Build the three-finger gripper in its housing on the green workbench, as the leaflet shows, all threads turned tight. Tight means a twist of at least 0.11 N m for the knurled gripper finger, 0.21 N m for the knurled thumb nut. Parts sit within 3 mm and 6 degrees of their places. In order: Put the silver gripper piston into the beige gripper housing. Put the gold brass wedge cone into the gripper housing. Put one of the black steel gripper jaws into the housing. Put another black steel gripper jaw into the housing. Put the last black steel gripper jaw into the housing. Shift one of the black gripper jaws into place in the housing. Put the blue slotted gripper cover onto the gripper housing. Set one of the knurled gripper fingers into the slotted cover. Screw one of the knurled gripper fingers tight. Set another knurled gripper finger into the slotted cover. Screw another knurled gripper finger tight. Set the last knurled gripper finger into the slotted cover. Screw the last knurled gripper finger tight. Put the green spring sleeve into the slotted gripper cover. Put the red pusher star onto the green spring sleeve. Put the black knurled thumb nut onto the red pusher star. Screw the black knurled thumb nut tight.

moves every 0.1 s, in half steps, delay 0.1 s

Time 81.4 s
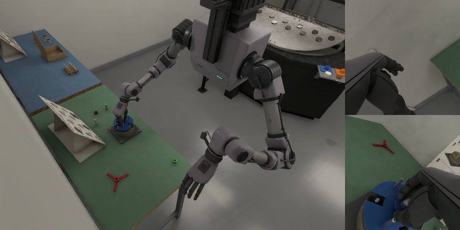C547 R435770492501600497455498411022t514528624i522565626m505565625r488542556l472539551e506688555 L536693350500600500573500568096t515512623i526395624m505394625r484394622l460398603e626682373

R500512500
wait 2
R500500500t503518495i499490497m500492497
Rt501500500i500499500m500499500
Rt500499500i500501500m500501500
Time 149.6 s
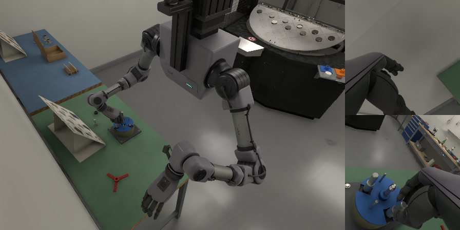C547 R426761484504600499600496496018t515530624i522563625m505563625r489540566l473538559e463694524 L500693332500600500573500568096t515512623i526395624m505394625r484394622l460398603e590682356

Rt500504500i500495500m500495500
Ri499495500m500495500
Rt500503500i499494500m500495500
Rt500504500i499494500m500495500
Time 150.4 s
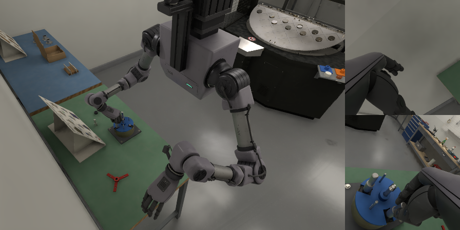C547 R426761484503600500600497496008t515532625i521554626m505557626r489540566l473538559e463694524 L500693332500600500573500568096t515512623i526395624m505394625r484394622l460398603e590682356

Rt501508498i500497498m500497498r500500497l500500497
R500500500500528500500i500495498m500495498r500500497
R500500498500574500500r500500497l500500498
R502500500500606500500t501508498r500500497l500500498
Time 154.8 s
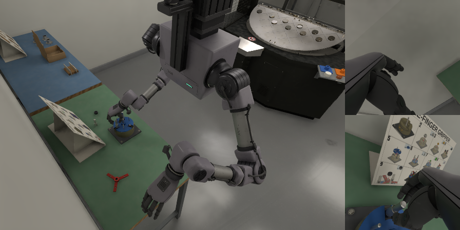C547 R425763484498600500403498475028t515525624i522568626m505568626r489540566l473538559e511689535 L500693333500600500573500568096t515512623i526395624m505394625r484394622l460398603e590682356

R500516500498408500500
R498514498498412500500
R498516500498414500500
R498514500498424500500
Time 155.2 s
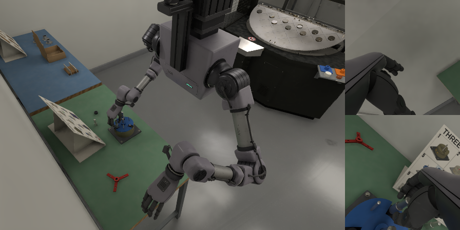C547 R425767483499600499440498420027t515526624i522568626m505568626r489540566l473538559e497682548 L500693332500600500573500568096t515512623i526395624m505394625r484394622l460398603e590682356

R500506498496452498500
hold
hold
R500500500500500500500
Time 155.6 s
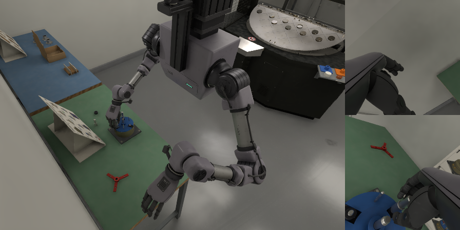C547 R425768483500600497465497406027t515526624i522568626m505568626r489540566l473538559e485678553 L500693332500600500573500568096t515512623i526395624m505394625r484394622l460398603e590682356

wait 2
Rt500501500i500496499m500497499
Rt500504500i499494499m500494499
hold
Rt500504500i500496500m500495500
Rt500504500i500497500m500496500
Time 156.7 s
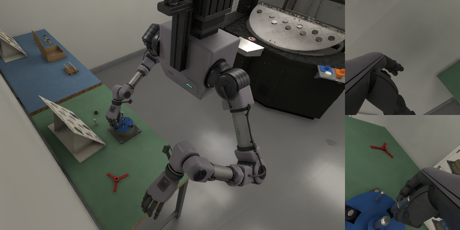C547 R425768483500600497465497406014t514529624i522560625m505558626r489540566l473538559e485678553 L500693332500600500573500568096t515512623i526395624m505394625r484394622l460398603e590682356

Rt502517495i500495498m500496497r500500498l500500498
Rt502520494i499492497m500494496r500500497
Rt502517495i499492498l500500497
R498500500500508500500r500500497
R498500500500540500500r500500497l500500498
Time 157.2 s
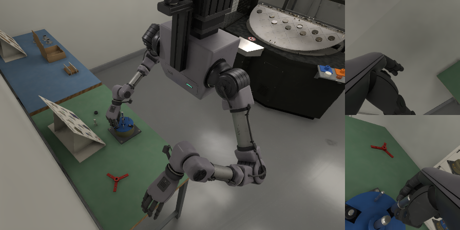C547 R425768483500600497465497406011t515533624i522560625m505557625r489540563l473538557e485678553 L500693332500600500573500568096t515512623i526395624m505394625r484394622l460398603e590682356

R500500500500570500500i499491497m500493497l500500498
R500500498500586500500t502517494i499490496r500501497l500500498
R500500498502590500500t502520493i499489496m500492496l500501498
R500500498502590502500t502522492i499488496m500491496r500501497l500501498
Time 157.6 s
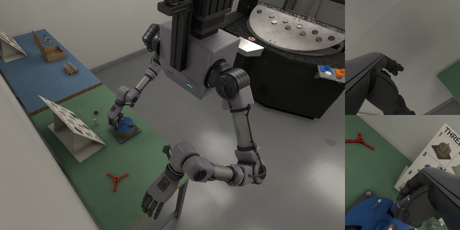C547 R425768484500600498429498430010t515533624i522560625m505557624r489541560l473538554e499683547 L500693332500600500573500568096t515512623i526395624m505394625r484394622l460398603e590682356

R498502500502598502500l500501498
R498502500502606500500r500501498
R498500500502596500500
R498500500502586502500r500501499l500501499
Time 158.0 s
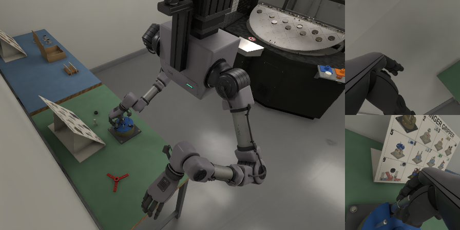C547 R425768484499600499400499494010t514533624i522560625m505556624r488542557l473539552e512691531 L500693332500600500573500568096t515512623i526395624m505394625r484394622l460398603e590682356

R498502500502578502500
R498500500502574500500
R498500500502574498500
R498502500502574498500
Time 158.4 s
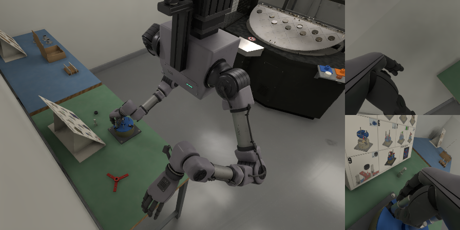C547 R425768484498600500414498552010t514533624i522560625m505556625r488543556l472540551e513698515 L500693332500600500573500568096t515512623i526395624m505394625r484394622l460398603e590682356

R498502502502576498500
R500500502502576498500t507522492
R500500502502574498500
R500500502502570498500
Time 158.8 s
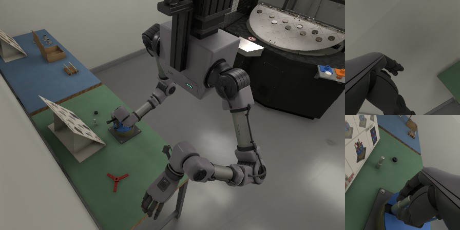C547 R425768484499600501455499589009t510533624i521559625m505557625r488543556l472540551e504702504 L500693332500600500573500568096t515512623i526395624m505394625r484394622l460398603e590682356

R498500502502546498500t509522492m500493496
R496500502502516498500
Rt510522492i499488495m500496498
hold
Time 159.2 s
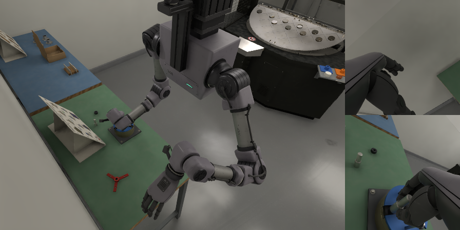C547 R426768484500600502486498599007t511534623i522559625m505553623r488543556l472540551e497704499 L501693332500600500573500568096t515512623i526395624m505394625r484394622l460398603e590682356

Rt508517495i499491497m500498499
Rt503506498i500497499m500499499
Rt500499500i500500501m500500499
Ri500501500m500501500
Rt501500500
Rt501500500i500501499m500501500
Rt501498500i500503500m500503500
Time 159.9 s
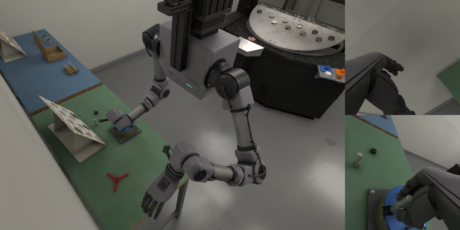C547 R426768484500600503486498599011t510531624i522561625m505554623r488543556l472540551e497704499 L500693332500600500573500568096t515512623i526395624m505394625r484394622l460398603e590682356

Rt503494500i501507500m500511501r500499503l500499502
Rt505493500m500514501r500499505l500498505
R500500500t505494500m500511501r500499505l501498505
R502496500t503498500m500504501r500499505l500499505
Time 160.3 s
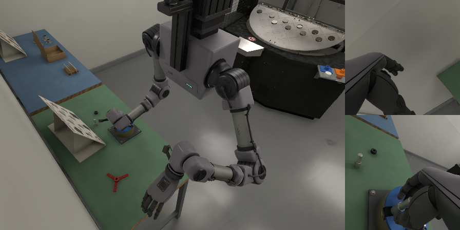C547 R425768484500600503486498599027t514525624i522567625m505567624r488542559l473538554e497704499 L500693332500600500573500568096t515512623i526395624m505394625r484394622l460398603e590682356

R500478500t501501500m500500501r500499505l500500504
R500458500t500502501r500499504
R498444500
R496444502
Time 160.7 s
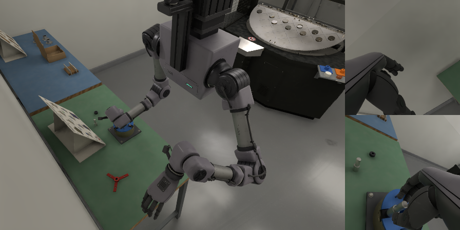C547 R425762484500600502486498599028t515525624i522568625m505568625r489540565l473538559e497704500 L500693332500600500573500568096t515512623i526395624m505394625r484394622l460398603e590682356

R473464511500494500500
R445490522500486500500
R422516531500480500500
R416532535500472500500
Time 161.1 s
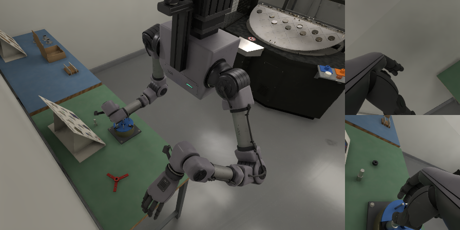C547 R417756487500600502480498598027t515525625i522568625m505568625r489540565l473538559e493704504 L500693332500600500573500568096t515512623i526395624m505394625r484394622l460398603e590682356

R420536533500456500500r500500501
R430532530500442502500
R445528524498432502500
R458522519498428502500
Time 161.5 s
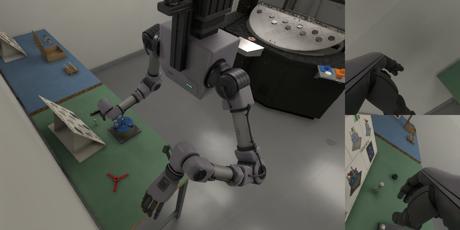C547 R401764494500600502447498585027t515525625i522568625m505568625r489540566l473538559e483701513 L500693332500600500573500568096t515512623i526395624m505394625r484394622l460398603e590682356

R466516514498428502500
R470514513500426502500
R475512511498424502500
R477512509498424502500
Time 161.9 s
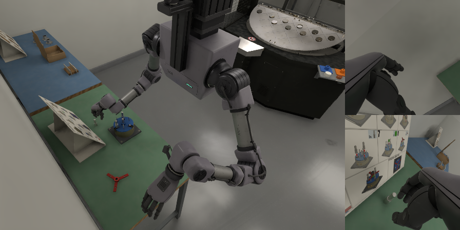C547 R393767497499600502411498545027t515525625i522568625m505568625r489540566l473538559e483697526 L500693332500600500573500568096t515512623i526395624m505394625r484394622l460398603e590682356

R481510510498426502500
R483508508498428500500
R483508508498426500500
R483508508498426500500
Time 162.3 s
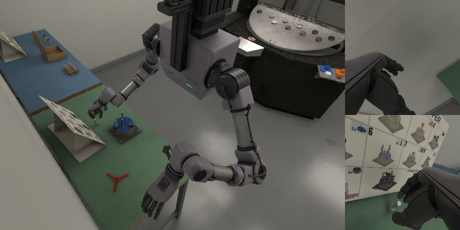C547 R389769499499600500400499491027t515525625i522568625m505568625r489540566l473538559e479689539 L500693332500600500573500568096t515512623i526395624m505394625r484394622l460398603e590682356

R487508509498430500500
R485506506498436502500
R485506506498440500500
R487506507498442500500
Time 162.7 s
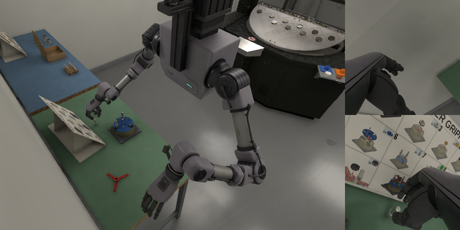C547 R385771501498600499417498444027t515525625i522568625m505568625r489540566l473538559e471683545 L500693332500600500573500568096t515512623i526395624m505394625r484394622l460398603e590682356

R487504507500444500500
R487504505500446500500
R490504503498450498500
R494502501498468498500
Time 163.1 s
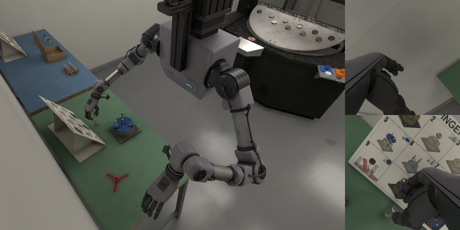C547 R382773502499600498446498416027t515525625i522568625m505568625r489540566l473538559e458677545 L500693332500600500573500568096t515512623i526395624m505394625r484394622l460398603e590682356

hold
hold
R500500498
R500502498500500500500t500501499m500499500
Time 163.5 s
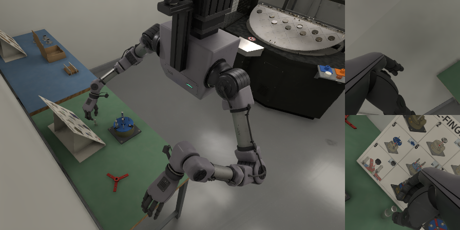C547 R382773502500600497454498411027t515525625i522568625m505568625r489540566l473538559e454677543 L500693332500600500573500568096t515512623i526395624m505394625r484394622l460398603e590682356

R502520498t500504499r500500499
R504540496t500508498i500498499m500497499r500500498l500500499
R504542496t500499500i500501500m500501500r500499500l500499500
R502532498t500502500i500499500m500499500r500499500
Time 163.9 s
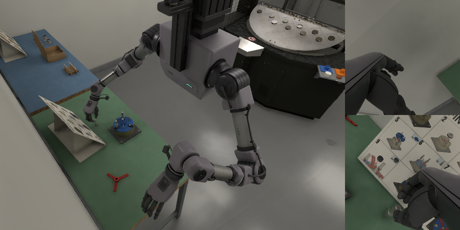C547 R383778501500600497454497411021t515531623i522567624m505566624r489540565l473538559e454680540 L500693332500600500573500568096t515512623i526395624m505394625r484394622l460398603e590682356

R500518500t500505499i500497500m500497499r500500498l500500498
R500506500t501511497i500494499m500494498r500500497
Rt500496501i500500501m500501501r500500501l500500501
hold
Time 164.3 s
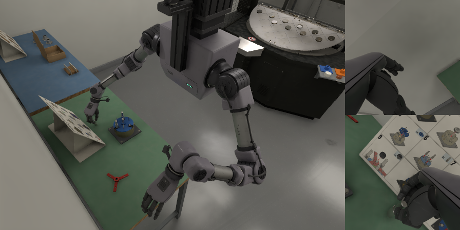C547 R383781501499600497454497411012t516536622i522563624m505563623r489540563l473538557e453683536 L500693332500600500573500568096t515512623i526395624m505394625r484394622l460398603e590682356

Ri500503501
hold
Rt500503500i500496500m500496500
Rt500505500i499494500m500495500
Rt500505500m500495500
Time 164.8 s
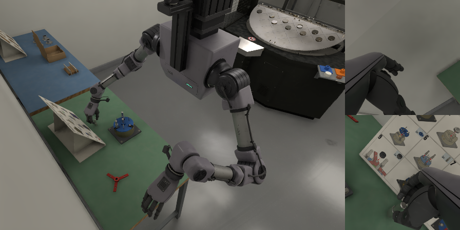C547 R383781501499600497454497411023t515528624i522566626m505566625r489540566l473537559e454683536 L500693332500600500573500568096t515512623i526395624m505394625r484394622l460398603e590682356

Rt500504500i499494500m500495500
Rt500504500i499494500m500495500
Rt500504500i499494500m500495500
Rt500499500i499493500m500494500
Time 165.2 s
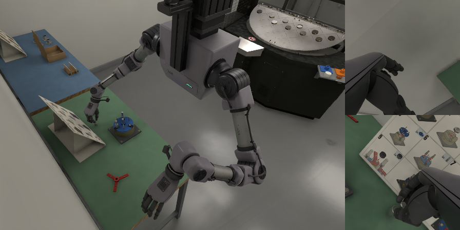C547 R383781502499600497454498411010t515534624i521558626m505559626r489540566l473537559e454683536 L500693332500600500573500568096t515512623i526395624m505394625r484394622l460398603e590682356

Rt500503499i500497499m500498499
Rt501510497i500496498m500497498r500501498l500501498
Rt502517495i500496497m500496497r500500497l500500497
R500486500500498500500i500494497m500495497r500500497
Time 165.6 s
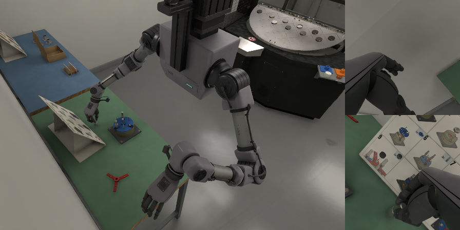C547 R383781502499600498454498411007t515533624i521555626m505556625r489540565l473538559e454683536 L500693332500600500573500568096t515512623i526395624m505394625r484394622l460398603e590682356

R500462498500496500500t501515495i499492497m500493497r500500497l500500498
R503440492500482500500m500492496r500500497l500500498
R510428479500460500500r500500497l500500498
R516426468500442500500r500500497l500500498
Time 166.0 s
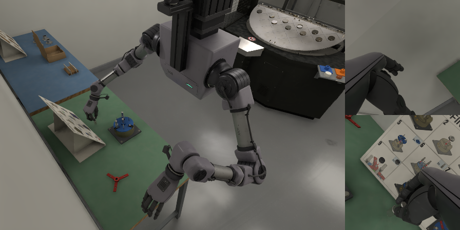C547 R383774501500600498459498409005t515536624i521555626m505557625r489540561l473538556e454678542 L500693333500600500573500568096t515512623i526395624m505394625r484394622l460398603e590682356

R518432462498430500500
R521436458498424500500r500501498l500501498
R521438458498422498500
R521440458498422498500
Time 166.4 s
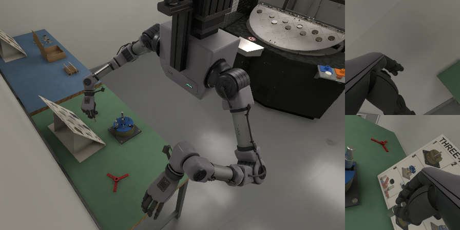C547 R387760493500600498506498400005t515536624i521555626m505557625r488540558l473538553e447672544 L500693332500600500573500568096t515512623i526395624m505394625r484394622l460398603e590682356

R521438458498422498500m500492497r500501499l500501499
R521442460500426498500
R516450466500436500500
R511466475500454498500r500501499l500501499
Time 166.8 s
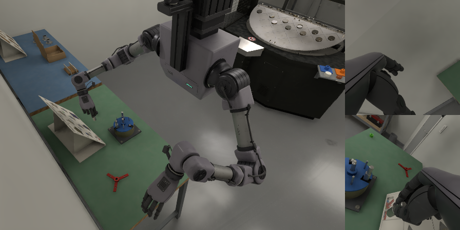C547 R392747485502600498559497419005t515536624i521555626m505557626r488542557l472539552e442674537 L500693332500600500573500568096t515512623i526395624m505394625r484394622l460398603e590682356

R505484489500478498500
hold
hold
hold
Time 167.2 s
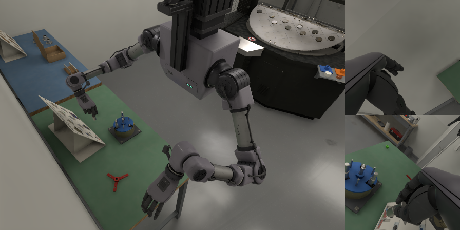C547 R393742482502600498574497433005t515536624i521555626m505557626r488543556l472540551e440676532 L500693332500600500573500568096t515512623i526395624m505394625r484394622l460398603e590682356

B497502500
R500498500 B489507500
B478515500
B467524499
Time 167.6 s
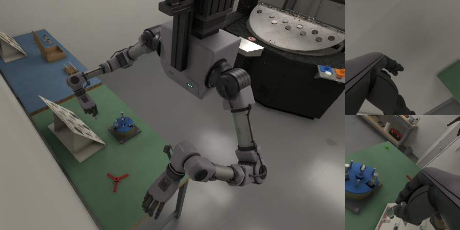C547 R395742482502600498574497433005t515536624i521555626m505557626r488543556l472540551e442676532 L502693333500600500573500568096t515512623i526395624m505394625r484394622l460398603e592682357

B459530499
B453533499
B450535499
B451535499
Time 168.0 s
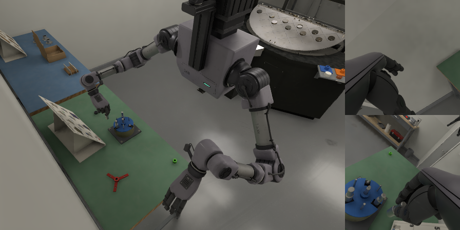C547 R416742485503600498574497433005t515536624i521555626m505557626r488543556l472540551e463676535 L523693336500600500573500568096t515512623i526395624m505394625r484394622l460398603e613682359

B454533499
B460529500
B468523500
B479515500
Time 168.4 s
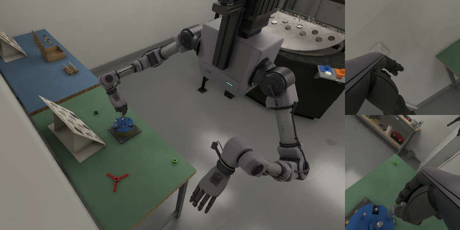C547 R441742489503600498574497433005t515536624i521555626m505557626r488543556l472540551e488676539 L547693339500600500573500568096t515512623i526395624m505394625r484394622l460398603e637682362

B491506500
hold
hold
hold
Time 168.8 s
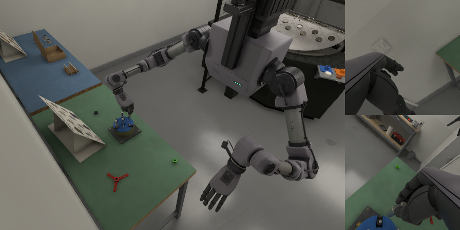C547 R447742490502600498574497433005t515536624i521555626m505557626r488543556l472540551e495676540 L554693340500600500573500568096t515512623i526395624m505394625r484394622l460398603e644682363

hold
hold
R500516500
R500536498
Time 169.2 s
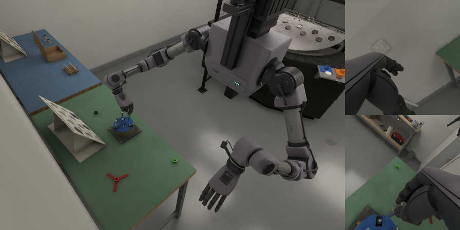C547 R447742489503600498574497433005t515536624i521555626m505557626r488543556l472540551e494676540 L553693340500600500573500568096t515512623i526395624m505394625r484394622l460398603e644682363

R500552496
R498558496
R500550496
R500538496
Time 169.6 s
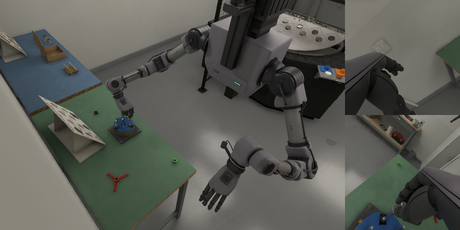C547 R447752489503600498574496433005t515536624i521555626m505557626r488543556l472540551e496682532 L554693340500600500573500568096t515512623i526395624m505394625r484394622l460398603e644682363

R498518500
hold
R500500500
hold
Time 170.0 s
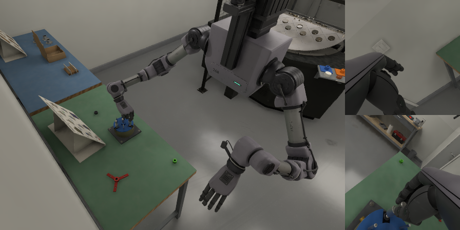C547 R447758489503600498574497433005t515536624i521555626m505557626r488543556l472540551e496684528 L554693340500600500573500568096t515512623i526395624m505394625r484394622l460398603e644682363

hold
hold
hold
R498498502
hold
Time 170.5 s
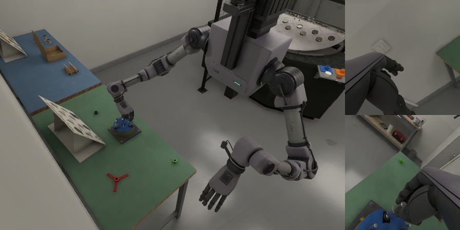C547 R447758489503600498574497433005t515536624i521555626m505557626r488543556l472540551e496684528 L554693340500600500573500568096t515512623i526395624m505394625r484394622l460398603e644682363

R498500500
Rt501513495m500491495
hold
R498502500
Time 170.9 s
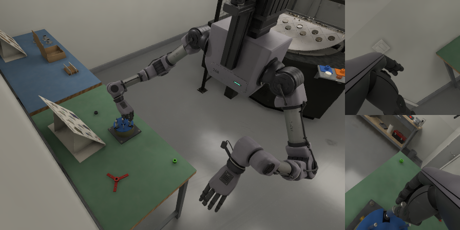C547 R447758489503600498574497433005t515535624i521555626m505557625r488543556l472540551e496684528 L554693340500600500573500568096t515512623i526395624m505394625r484394622l460398603e644682363

R498508500502498502500
R498512498
R498514498
R498512500500512500500
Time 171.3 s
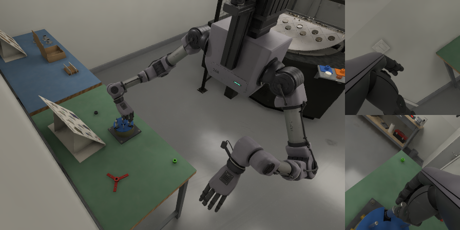C547 R446760488502600499574498433005t515535624i521555625m505556625r488543556l472540551e496685527 L554693340500600500573500568096t515512623i526395624m505394625r484394622l460398603e644682363

R500506500500530500500
R502502502500556500500
R502502500500586500500
R502502500500604500500
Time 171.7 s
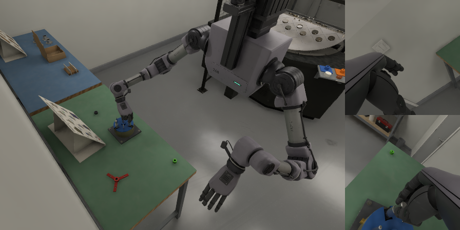C547 R446761488501600499551498414005t515535624i521554625m505556625r488543556l472540551e498683533 L554693340500600500574500568096t515512623i526395624m505394625r484394622l460398603e644682363

R502504498500610500500t502514496m500493497
R502504498500604500500
R502504498500596502500
R502504498498590502500
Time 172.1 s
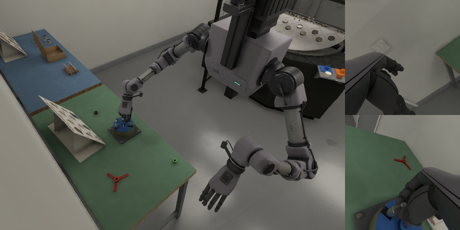C547 R446761488501600500475500403005t515535624i521554625m505556625r488543556l472540551e510678550 L554693340500600500573500568096t515512623i526395624m505394625r484394622l460398603e644682363

R502502498498590502500
R502502498500590502500
R500504498500590502500
R500504498502598502500
